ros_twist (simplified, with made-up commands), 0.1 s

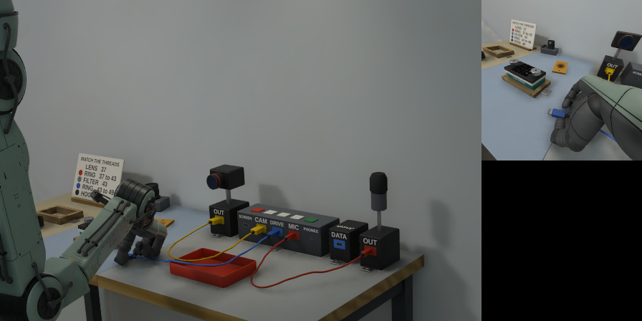R 430 364 -2, -25 38 -89, 83 55 0, 14, tips 23 33 128, 23 80 130, 8 53 90, -13 49 79. Base. Camera -159 -1366 649, 45 86 -23, 88 -47 -6

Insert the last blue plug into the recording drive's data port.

twist: {linear: {x: 0.003, y: 0.010, z: 0.000}, angular: {x: 0.00, y: 0.00, z: 0.00}}
gripper: {position: 0.009}
thumb: {thumb_x: 0.000, thumb_y: 0.009, thumb_z: 0.000}
index: {index_x: 0.000, index_y: -0.020, index_z: 0.000}
middle: {middle_x: 0.000, middle_y: 0.000, middle_z: 0.000}
ring: {ring_x: 0.000, ring_y: 0.000, ring_z: 0.000}
cmd_vel: {linear: {x: 0.000, y: 0.000}, angular: {z: 0.00}}
